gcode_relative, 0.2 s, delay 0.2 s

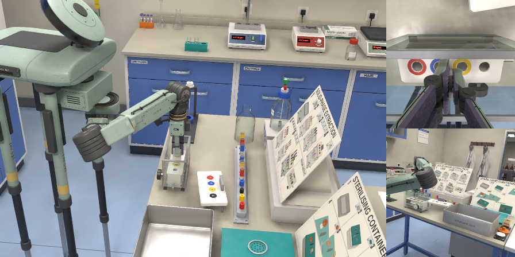R 533 -5 117, 0 0 -100, 21 -98 0, 3. Base. Camera 992 -1361 1026, -25 84 -49, 95 30 3

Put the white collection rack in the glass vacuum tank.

G91 G1 X0.0 Y0.0 Z0.0 A0.0 B0.0 C0.0 S28.0
